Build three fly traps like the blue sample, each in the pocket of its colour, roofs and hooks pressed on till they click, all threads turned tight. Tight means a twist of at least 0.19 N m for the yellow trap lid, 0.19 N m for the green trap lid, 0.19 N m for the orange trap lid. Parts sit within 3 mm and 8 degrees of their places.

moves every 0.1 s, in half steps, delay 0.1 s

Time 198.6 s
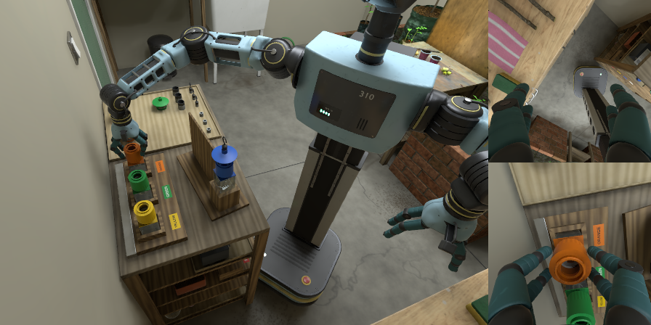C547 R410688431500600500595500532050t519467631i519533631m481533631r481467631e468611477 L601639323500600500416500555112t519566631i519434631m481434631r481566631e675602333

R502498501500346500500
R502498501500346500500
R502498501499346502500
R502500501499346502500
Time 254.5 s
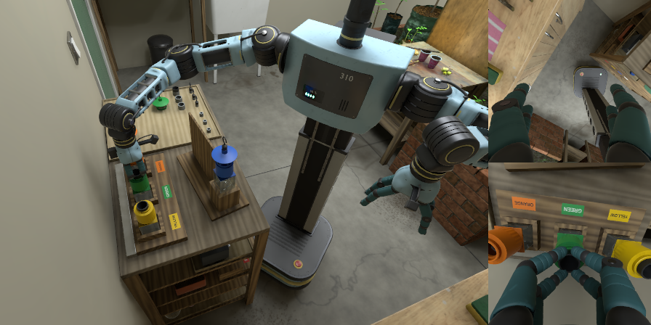C547 R422681401500600500548500412005t519489630i519510630m481510630r481490630e456621470 L594639343500600500416500554112t519566631i519434631m481434631r481566631e667603354

Rt500493500i500508500m500507500r500493500
Rt499492500i500509500m500509500r500492500
Rt499492501i500509501m500509501r500491501
Rt500497501i500504501m500504501r500496501
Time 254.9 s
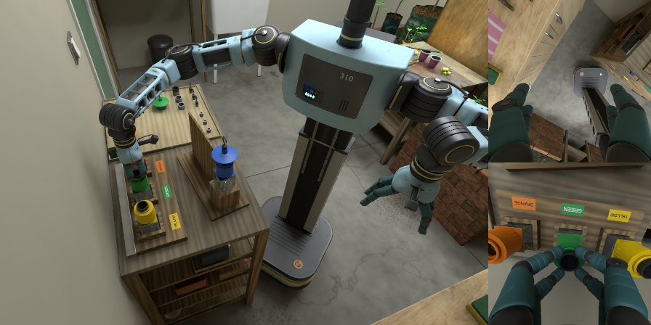C547 R422681401500600500548500412018t519482630i519517631m481516630r481483630e456621470 L594639343500600500416500554112t519566631i519434631m481434631r481566631e667603354

R501490503t500499501m500502501r500498501
R501474503r500499500
R502460512
R503458529
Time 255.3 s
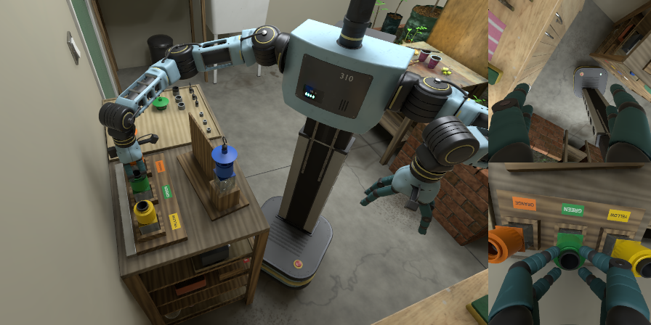C547 R422680401500600500548500412026t518479631i519521631m481521631r481479631e456621470 L594639343500600500416500554112t519566631i519434631m481434631r481566631e667603354

R504464558
R505476588
R505486613
R504492627
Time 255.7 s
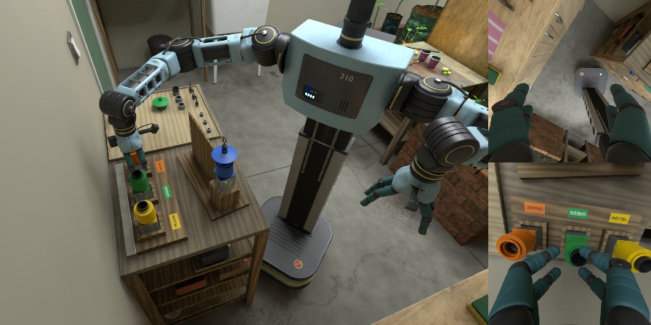C547 R422675408500600500548500412026t518479631i519521631m481521631r481478631e456618478 L594639343500600500416500554112t519566631i519434631m481434631r481566631e667603354

R505498634
R506500637
R506502637
R506502632
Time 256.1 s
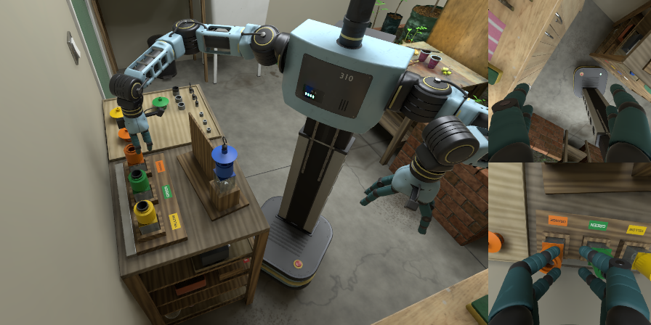C547 R423674428499600499548500412026t518479631i519521631m481521631r481478631e459610495 L594639343500600500416500554112t519566631i519434631m481434631r481566631e667603354

R505502619
R504500599
R503500571
R504500543
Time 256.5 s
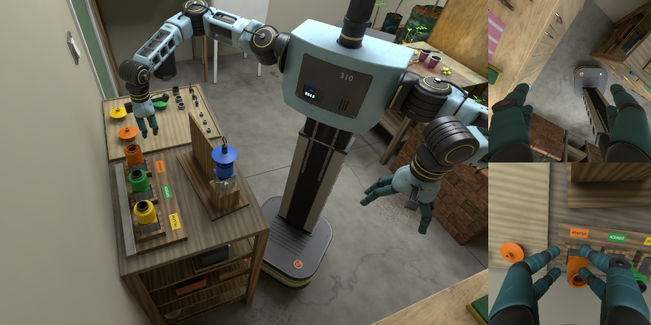C547 R423675446500600499548500412026t518479631i519521631m481521631r481478631e466600508 L594639343500600500416500554112t519566631i519434631m481434631r481566631e667603354

hold
hold
hold
hold
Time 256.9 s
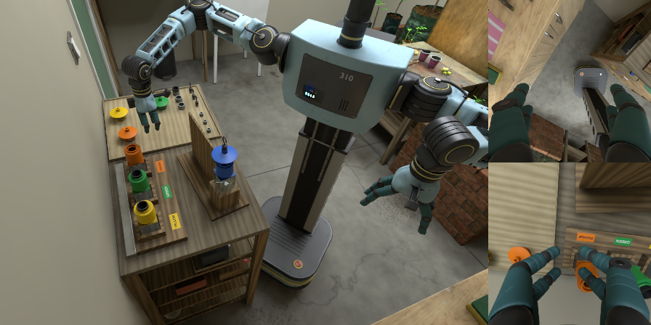C547 R424675452500600500548500412026t518479631i519521631m481521631r481478631e468597511 L594639343500600500416500554112t519566631i519434631m481434631r481566631e667603354

B498498500
B490490500
B481482500
B478479500
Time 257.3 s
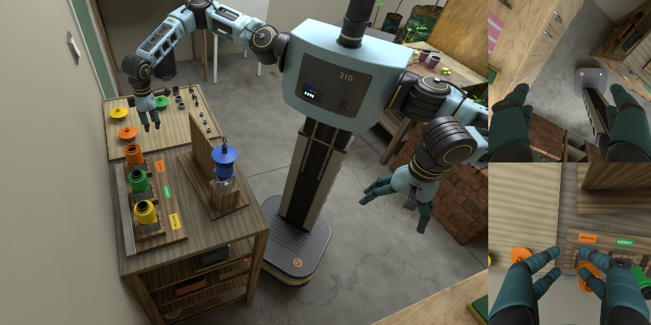C547 R423675454500600500548500412026t518479631i519521631m481521631r481478631e467597513 L593640345500600501416500554112t519566631i519434631m481434631r481566631e667603356

B484484500
hold
hold
hold
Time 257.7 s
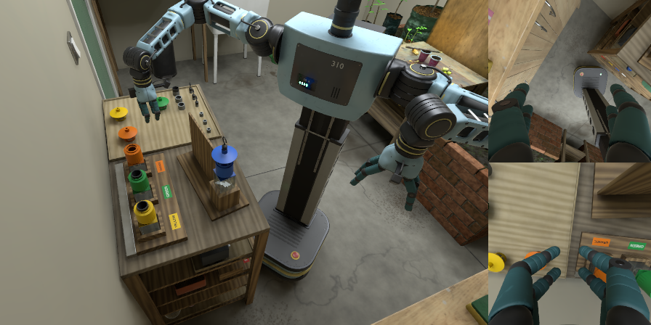C547 R421675465500600499548499412026t518479631i519521631m481521631r481478631e465597522 L591638357501600499416501555112t519566631i519434631m481434631r481566631e665603365

hold
hold
hold
hold
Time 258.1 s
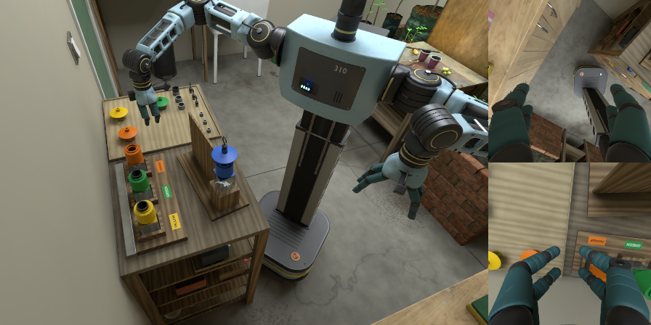C547 R422675462500600500548500412026t518479631i519521631m481521631r481478631e466597521 L592639354500600500416500554112t519566631i519434631m481434631r481566631e665603365

hold
hold
hold
hold
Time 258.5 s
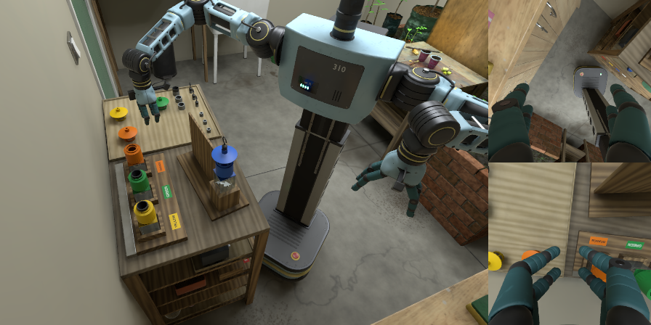C547 R421675462500600500548500412026t518479631i519521631m481521631r481478631e465597521 L591639354500600500416500554112t519566631i519434631m481434631r481566631e665603365

hold
hold
hold
R503504525
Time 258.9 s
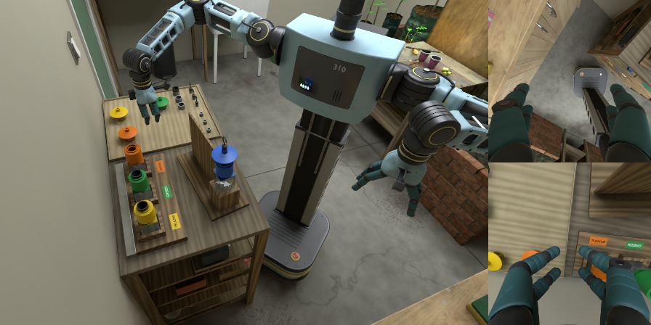C547 R421675463500600500548500412026t518479631i519521631m481521631r481478631e466597522 L592639355500600500416500554112t519566631i519434631m481434631r481566631e665603365

R503512551
R504520590
R505526619
R505530639
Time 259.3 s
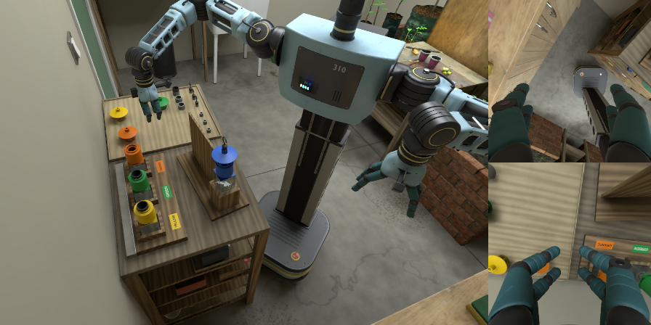C547 R422677471500600500548500412026t518479631i519521631m481521631r481478631e468594524 L591639354500600500416500554112t519566631i519434631m481434631r481566631e665603365

R506532648
R505532649e546470534
R505534649
R505534651
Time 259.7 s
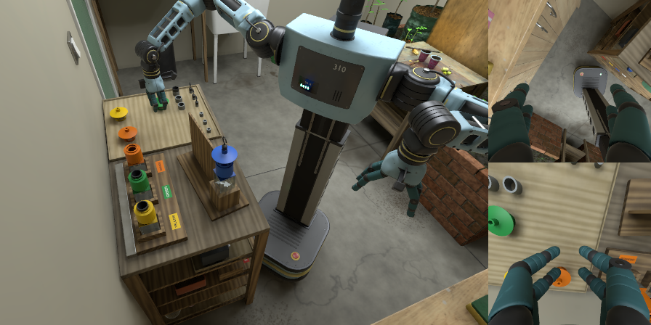C547 R422682493500600499548499412026t518479631i519521631m481521631r481478631e475587530 L592639354500600500416500554112t519566631i519434631m481434631r481566631e665603365

R506534652
R506534652
R506534652e523512523
R506534652e518520520
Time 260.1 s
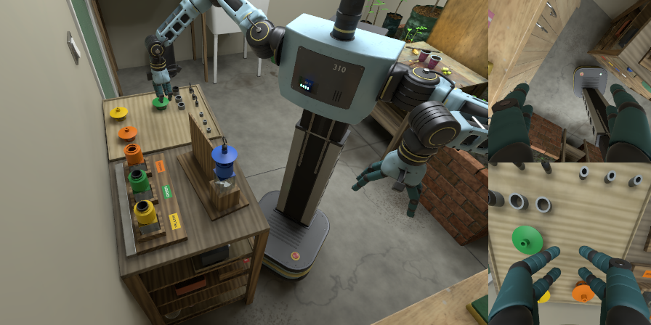C547 R423688517500600499548499412026t518479631i519521631m481521631r481478631e481586534 L592639354500600500416500554112t519566631i519434631m481434631r481566631e665603365

R505534649e516528519
R505536649e510538517
R506538648e505548515
R506540643e498556510
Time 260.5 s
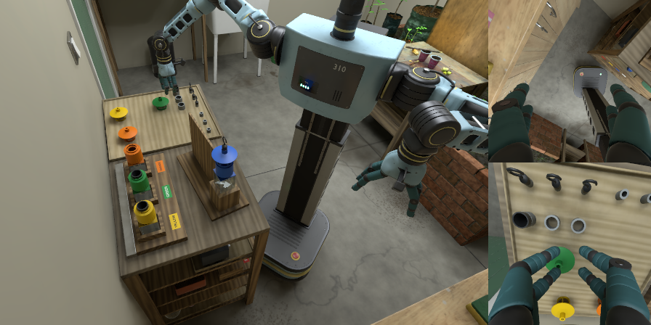C547 R424694540500600499548499412026t518479631i519521631m481521631r481478631e483590537 L592639354500600500416500554112t519566631i519434631m481434631r481566631e665603365

R506540632e495564507
R504536606e489558500
R504530580
R502524553
